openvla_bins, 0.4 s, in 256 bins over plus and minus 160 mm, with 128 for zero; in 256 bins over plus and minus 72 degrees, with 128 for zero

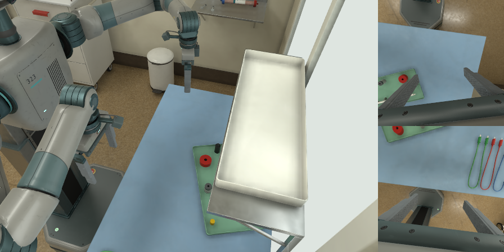R -267 108 845, -2 66 75, -27 72 -64, 128. L -8 -201 1171, -2 66 75, -1 -75 66, 128. Base. Camera 1845, 2 -66 -75

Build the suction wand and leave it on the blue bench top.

130 129 128 128 128 128 255 130 129 128 128 128 128 255 129 128 128
